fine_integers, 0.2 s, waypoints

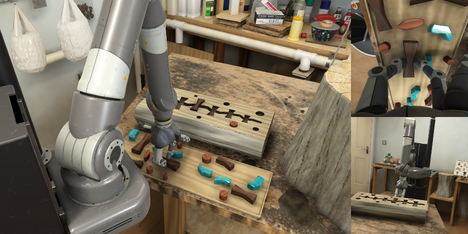R 360 204 37, 5 3 -100, 87 49 6, 14, tips 0 -19 176, 30 125 157, 0 18 178, -30 124 157. Base. Camera -34 -510 794, 43 70 -57, 85 -52 0
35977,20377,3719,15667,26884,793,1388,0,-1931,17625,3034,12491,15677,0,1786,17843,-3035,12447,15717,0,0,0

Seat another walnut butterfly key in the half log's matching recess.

36001,20401,6595,15662,26880,803,0,0,-1077,17221,3034,11761,16301,0,367,17236,-3034,11721,16338,2,0,-1
